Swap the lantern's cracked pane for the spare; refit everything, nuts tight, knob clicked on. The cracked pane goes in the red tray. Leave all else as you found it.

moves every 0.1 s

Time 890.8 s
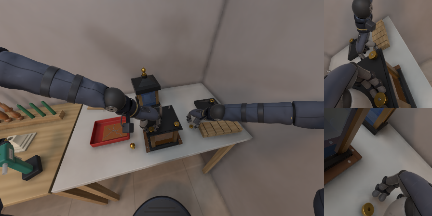C545 R544638354500600500455500589037t515521624i524573626m506573625r490540566l478539560e612551292 L485604321499600500407499463019t514471624i524438625m506438625r490457556l478458551e397514293 E500545

L499500500500524500500r500501503l501501503e475552510
L499500500500531500500t500497500i500501500m500501500r500502504l501501503e477560511
L499500500500536500500t500494499i500503499m500502499
L499500500500542500500t500490498i499506499m500505499r500501500
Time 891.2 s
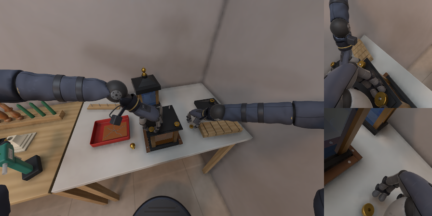C545 R544638354500600500455500589037t515521624i524573626m506573625r490540566l478539560e613551292 L485604321500600500400500504020t515471624i524436626m507437626r490459560l479460554e390535297 E500545

L500500499500549500500m500505498r500499498l500499498
L500500499500552500500t500495499i499505499m500504499e529521524
L500500500500553500500t500497499i499503499m500503499
L500500499500553501500m500502499l500501501e541506523
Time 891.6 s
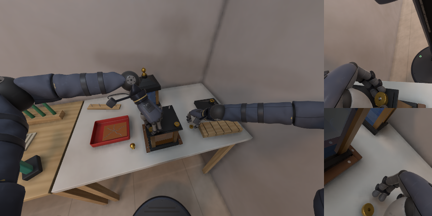C545 R544639354500600500455500589037t515521624i524573626m506573625r490540566l478539560e613551291 L485604321500600500429500570019t514471624i524436626m507437626r490458558l478459552e400546306 E500545

L499500499500553501500r500501501
L499500500500553501500t500497499i500502499r500501502l501501502e543501517
L499500500500553501500r500501503l501500502
L499500500500553501500t500496499r500500502e541498511
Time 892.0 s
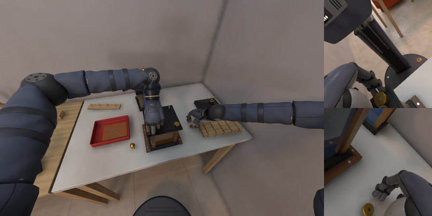C545 R544638354500600500455500589037t515521624i524573626m506573625r490540566l478539560e612551292 L485604321500600500498500600020t514472624i524436625m507437625r490459560l479460554e418547314 E500545

L499500500500553501500t500493499i499504500m500503499e539487507
L499500500500540501500t500497500i500502500m500502500r500500499e528483503
L499500500500519500500t500501500i500499500m500499500l500500499
Lt500502500i500498500m500498500
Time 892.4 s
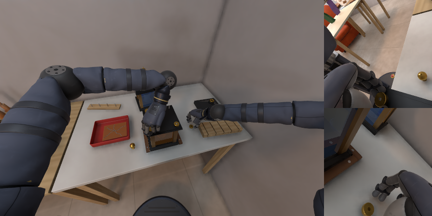C545 R544638354500600500455500589037t515521624i524573626m506573625r490540566l478539560e612551292 L485604321500600500552500586021t514472625i524436626m507437626r490459560l479460555e429542316 E500545

L499501500t500503500i500497500m500497500
Lt500504500i500496500m500496500
Li500496500m500496500
Lt500504500i500496500
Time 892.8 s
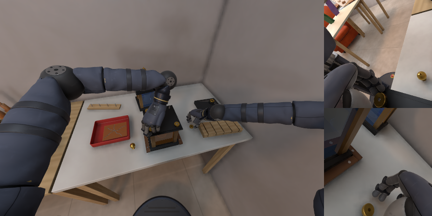C545 R544638354500600500455500589037t515521624i524573626m506573625r490540566l478539560e613551292 L485604321500600500552500586029t514476624i524432626m507432626r490459560l479460554e429543316 E500545

Li500498500m500499500
hold
hold
L500500500500486500500
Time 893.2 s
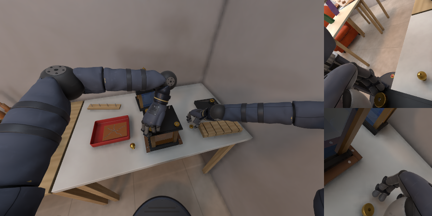C545 R544638354500600500455500589037t515521624i524573626m506573625r490540566l478539560e613551292 L485604321500600500550500587032t514478624i524430626m507431626r490459560l479460554e429543316 E500545

L500500500500464500500t500501500e480502497
L499500501500449500500t500500499
L499500500500445500500t500499500i500501500e461499490
L499500500500445499500t500498500
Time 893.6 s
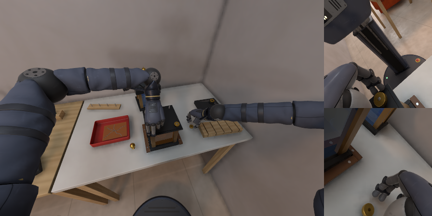C545 R544638354500600500455500589037t515521624i524573626m506573625r490540566l478539560e613551291 L485604321499600500480500598032t514478624i524431626m507431626r490459560l479460554e418543313 E500545

L500500500501445499500m500499500e454495482
L500500499500444499500t501499500r500500502l500500501
L499500500500444499500t501499500i500499500e456489475
L499500501501445499500
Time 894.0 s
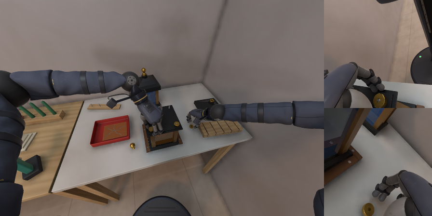C545 R544638354500600500455500589037t515521624i524573626m506573625r490540566l478539560e613551292 L485604320499600500415499553035t514476624i524430626m508423627r490459562l478460555e399540305 E500545

L500500503501446499500m498507498e472473474
L500500505501451499500m497510497
L500500507502458499500m497512497
L500501510502463500500m495513496e511451486
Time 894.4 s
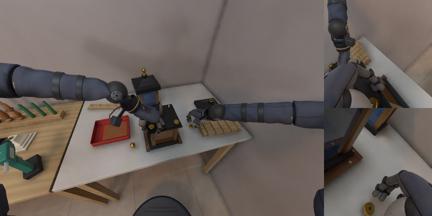C544 R544638355500600501455500589037t515521624i524573626m506573625r490540566l478539560e612551293 L485604319500600499400500491034t514476624i524430626m511424626r490459562l478460555e391528298 E500545

L499503512502467500500m495513497e532435486
L497503513502474500500m494513497e542436486
L494504514501481501500m494512498e541450488
L492505513500485502500t501494499i499504499m495504499r500501504l501501504e533466492
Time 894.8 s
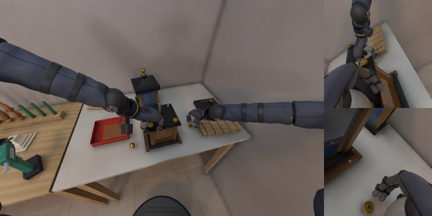C544 R544638355500600501455499589037t515521624i524573626m506573625r490540566l478539560e612551294 L486603319502600500407502463031t514476624i524430626m511429624r490459562l478460555e403506293 E500545

L490506513500485503500t502486497i499507498m495505499r500500501l501501501e514487497
L489506513500485503500t501501501i500499500m497502502r500500502l500500502e493508502
L489506515501484503500t500506501m496503502r500500502l500500502e481521506
L489506515501483502500m495504502l500500502e483521507
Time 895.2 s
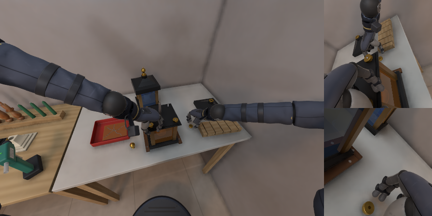C544 R544638355500600501455499589037t515521624i524573626m506573625r490540566l478539560e612551294 L487602319502600499416501446029t515474624i524432625m513427625r490460565l479460559e404505292 E500545

L490507515501483503500m493505501e488518508
L491508516500477503500m492507500e494518510
L490509516500462503500m491507500e504518516
L488510517500448503500m491507500e522511521
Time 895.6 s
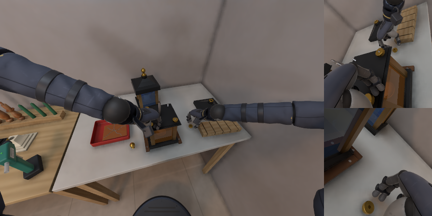C544 R543638355500600501455499589037t515521624i524573626m506573625r490540566l478539560e611551294 L486602320501600500435501424028t515476624i524431625m509434623r490460566l479461559e400512296 E500545

L490510514499442502500i500499500m493501502e541503524
L498502503500443501500m497502500e554495522
L502500497500443502500m500497500
R503499497 L503500497501444502500e552509521
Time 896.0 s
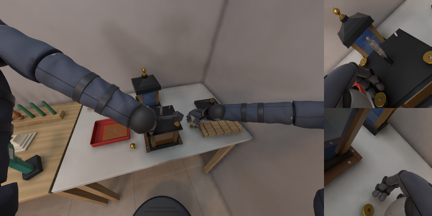C545 R544638354500600500455500589037t515521624i524573626m506573625r490540566l478539560e612551292 L485604321501600500522500403029t515476624i524431625m503433625r490460566l479461559e419512303 E500545

L501500500500445501500m503497500
L498501501500445501500m503498500
L498501500500445501500
R499499500 L500500498500447501500t500495500i500504500m501504500e529508506
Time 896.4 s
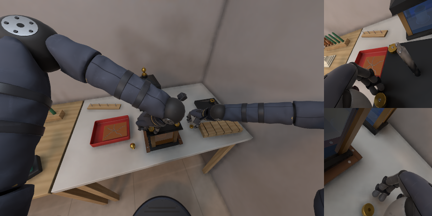C545 R544638354500600500455500589037t515521624i524573626m506573625r490540566l478539560e613551291 L485604321501600501586500449031t514477624i524431625m506431625r490460566l479461559e436517308 E500545

L501500498499456501500t501500500e522502502
R500500500 L501501499499464501500i500505500m500504500e528483491
L500501500499468500500t501487497i499506499m500505498r500500499e540463476
L500500501500478500500t504467488i498515495m499514494r500500497l500500498e534469477
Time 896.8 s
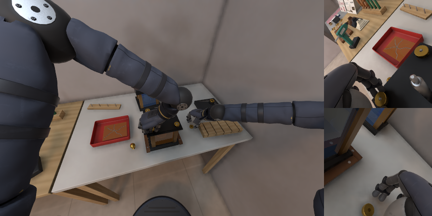C545 R544639354500600500455500589037t515521624i524573626m506573625r490540566l478539560e613551292 L485604321500600500600500499020t514471623i524436625m506437624r490460566l479461559e449511304 E500545

Lt507452475i496522490m499521489
Lt508455474i496524489m499520489r500500497l501500497
L498499501500500500500t507462481i497524491m500518492r500500497
Lt506469486i499518494m501513494l501499498
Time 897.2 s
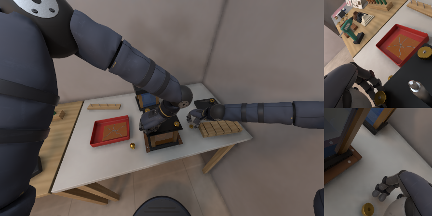C545 R544638354500600500455500589037t515521624i524573626m506573625r490540566l478539560e613551292 L485604321500600500600500503015t513468623i525437625m504440623r490460562l479460556e452508302 E500545

L498499500500502500500t505475490i499514495m503507497r500500497l500500498
L499500501500519500500t505479493i496511497m500506498l500500498e486506506
L499500501500540500500t504485496i498508498m501503499r500500497l500500498e475508509
L498500501500552500500t503491497i499506498m500502499l500499498e467510509
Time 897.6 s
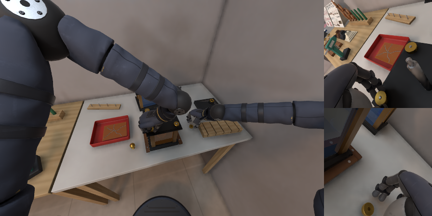C545 R544638354500600500455500589037t515521624i524573626m506573625r490540566l478539560e612551292 L485604321499600500597500475017t514469624i524435626m505439624r491460559l479460554e447509304 E500545

L499501501500555500500t502494499i499505499m501500500r499499498l500499498e459517511
L500500502500555500500t501495499i499503499m500499501e451523511
L501500502500555499500t500492498i499507498m501500500l500499499
L501501501500555499500t501489497i499508498m500503499r500498499
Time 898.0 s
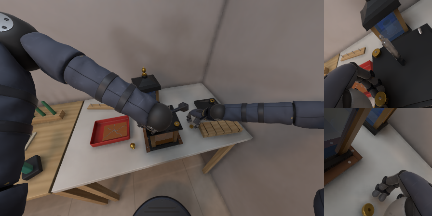C545 R544638354500600500455500589037t515521624i524573626m506573625r490540566l478539560e613551292 L485604321500600499539500408019t514470624i524436625m506438625r490459557l478459552e428516307 E500545

L501500500500555500500t502488497
L501500500500555500500t503486496i499508498m500505498e446504483
L501500500500555500500t502488496m500504498r500499499
L501500499500552499500t502490497i499507498m500503499e454505478
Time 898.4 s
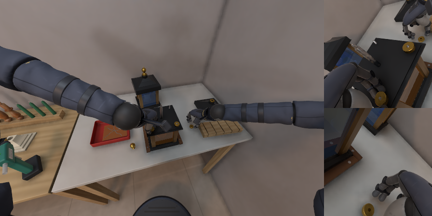C545 R544638354500600500455500589037t515521624i524573626m506573625r490540566l478539560e613551292 L485604321499600500461500408018t514470624i524436625m506438624r490457556l478458551e406518300 E500545

L501501499500549499500t502489497
L502501498500543500500t503486496i499509497m500504498
L502500498499532500500t503485496m500505498e496488489
L501501498499524500500
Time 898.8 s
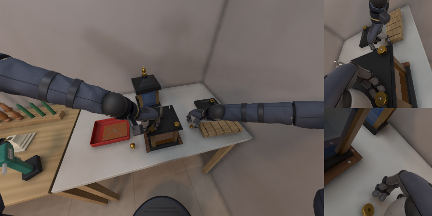C545 R544638354500600500455500589037t515521624i524573626m506573625r490540566l478539560e613551291 L485604321499600500418499442018t514470624i524436625m506438624r490457556l478458551e397516293 E500545

L501500498499522500500t503484495i498510497m500506498
L501500498500521500500e501498500
L502500498500522500500e486523506
L501500498499525500500i499509497m500505498e476547510
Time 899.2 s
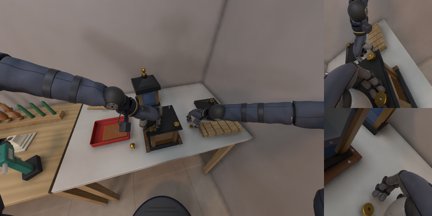C545 R544638354500600500455500589037t515521624i524573626m506573625r490540566l478539560e613551292 L485604321499600501404500471017t513470624i523437625m506439624r490457556l478458551e396517293 E500545

L501500498499528500500e477557511
L501500498499530500500t503485496i499508498m500503499e486556512
L501500497499536500500t503489497i499506498m500502499l500500499e498556515
L500500497499546501500t503488497i499507498
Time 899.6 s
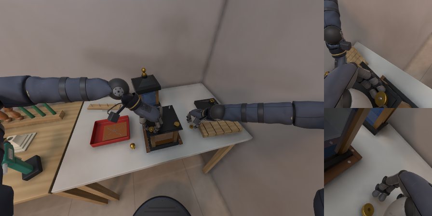C545 R544639354500600500455500589037t515521624i524573626m506573625r490540566l478539560e613551291 L485604321499600501401499511018t514470624i524436625m506438624r490457556l478458551e389540298 E500545

L500500498499553501500t503486496i499508497m500504498
L501500498499556500500t503484495i499510497m500506498
L500500497499556500500t503483495i498511497m500507498e542510525
L500500497499556501500t504480493i498512496m500507497
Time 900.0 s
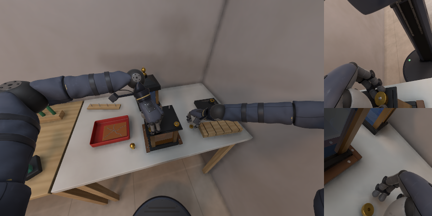C545 R544638354500600500455500589037t515521624i524573626m506573625r490540566l478539560e613551291 L485604321500600500446500584017t513470624i524436625m505438625r490457556l478458550e402549308 E500545

L500500498500556501500t504483495i498510497m500505498e548496520
L499500498500556501500t504487497i499507498m501503499
L499500498500555501500t502486496i499508498e544491512
L499500499500555501500e542482508
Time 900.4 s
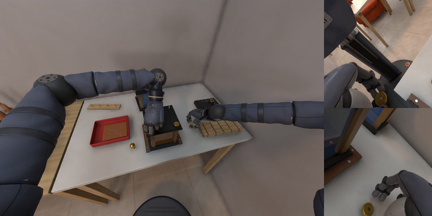C545 R544639354500600500455500589037t515521624i524573626m506573625r490540566l478539560e612551292 L485604321501600500524500597018t515470624i524436625m506439624r490457556l478458550e421548315 E500545

L498500499500543502500t501491498i499505499m500500499
L498500499501522502500t500494498i499503499m500499500
L498500500t500495499r500500501l500500501
Lt500492498i500505498m500501500
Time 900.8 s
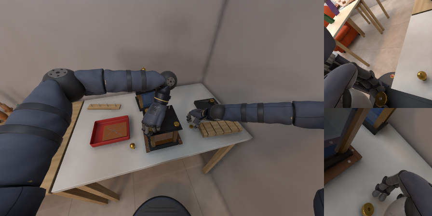C545 R544639354500600500455500589037t515521624i524573626m506573625r490540566l478539560e613551292 L485604321500600500551500586020t515471624i523436625m506437625r490457556l478458551e429545316 E500545

L499500500500500500500t501486496i499507498m500504499l501500501
Lt502479493i499509497m500507497
Li499509497
Lt501490498i499505499m500503499
Lt500501500i499500500m500500501l499500500
Lt500503500i500498500m500498500
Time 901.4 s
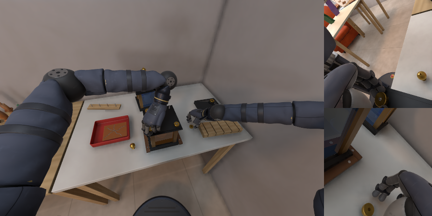C545 R544639354500600500455500589037t515521624i524573626m506573625r490540566l478539560e613551292 L485604321500600500552500586021t514472624i523436625m506437625r490457557l478458551e429545316 E500545

Lt500503500i500497500m500497500
Lt500503500i500496500m500496500
Li500498500m500497500
Lt500503500
hold
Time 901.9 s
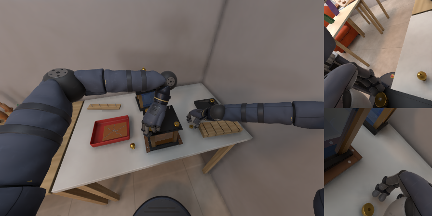C545 R544639354500600500455500589037t515521624i524573626m506573625r490540566l478539560e613551292 L485604321500600500552500586027t514475624i523433625m506433625r490457557l477458551e429545316 E500545

L500500500500488500500e495498499
L500500500500466500500
L499500500500450500500e466501493
L498500500500445499500t501499500i500499500m500498500r500501502l501502502
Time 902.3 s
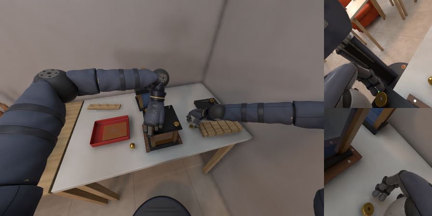C545 R544638354500600500455500589037t515521624i524573626m506573625r490540566l478539560e612551292 L485604321499600500512500599029t514477624i523433625m506433625r490457557l477458551e422545315 E500545

L498500500500444499500e455499486
L499500499500444499500l501502503
L500500499500457500500r500500502l501500502
L500499500500478499500e482496491
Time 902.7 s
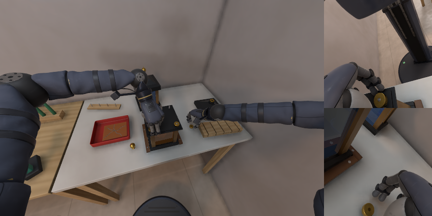C545 R544638354500600500455500589037t515521624i524573626m506573625r490540566l478539560e613551292 L485604321499600500441499581029t515476624i523432625m506431625r490458559l478461554e405544309 E500545

Lr500500502
L501500500r500500502l500500502
Lt500496500i500504500m500504500r500502506l500501505
hold
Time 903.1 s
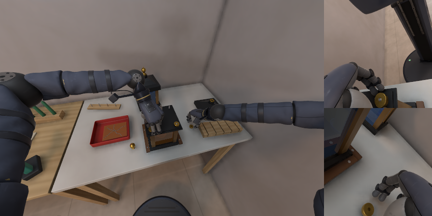C545 R544638354500600500455500589037t515521624i524573626m506573625r490540566l478539560e613551292 L485604321500600500437500577029t515476624i523432625m506431625r490458562l479460556e403543308 E500545

Lt500496500m500504500
Lt500499500i500499500m500499500
Lt501487497i499505499m500504499r500500499l500500499
Lt504468487i498514495m499514494r500500497l501500497
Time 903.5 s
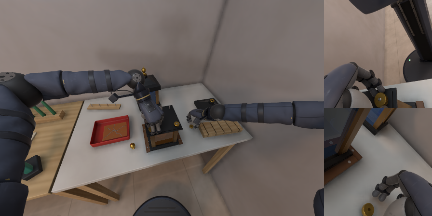C545 R544638354500600500455500589037t515521624i524573626m506573625r490540566l478539560e613551292 L485604321500600500437500578020t515471624i523437625m506436624r490460566l478461559e403543308 E500545

Lt507453474i497523490m499522489
Lt507453472i497523489m499521488r500500497l501499497
L501499498500512501500i497524490m498523489r500500497l501499497
L500500498500534501500t506456476i497522491m496521490
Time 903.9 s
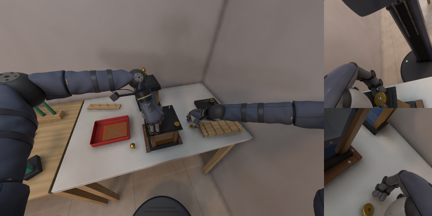C545 R544638354500600500455500589037t515521624i524573626m506573625r490540566l478539560e613551292 L485604321500600501447499585015t514469623i528441624m509437624r490460561l479460555e405544308 E500545

L500500499499550500500t505461480i496518493m496519491r500500497l500500498e541504517
L501499498499556500500t506468485i493509496m498516493r500500497l500500498
L502500498500556501500t504475490i495507497m501511495l500500498e544497512
L501500498500556501500t501483494i497505498m501507497r500499497l500499498
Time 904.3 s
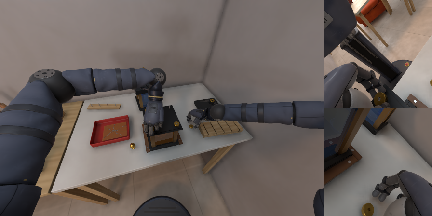C545 R544638354500600500455500589037t515521624i524573626m506573625r490540566l478539560e613551291 L485604321500600500523500597016t521469623i523438624m505438624r491460558l479460553e421545314 E500545

L501500498500544501500t497491498i500504499m501503499r500500499l500500499
L500500499500523501500t496500500i501503500m500499501r500500501l500500501
Lt495501500i501501500m499497501
Lt496502499i501500499m499495500
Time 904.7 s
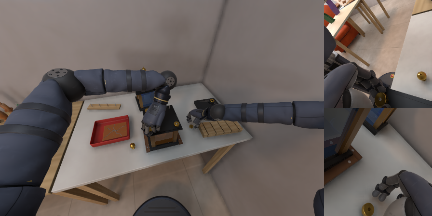C545 R544638354500600500455500589037t515521624i524573626m506573625r490540566l478539560e613551292 L485604321499600500551500586020t519472624i525437625m505436625r491460559l479460553e429545316 E500545

Lt497502499i501498499m500495500
Lt498506500i500494500m500494500r500500502l500500502
Lt497506501m501496501r500501503
Lt498503501i499496501r500500502
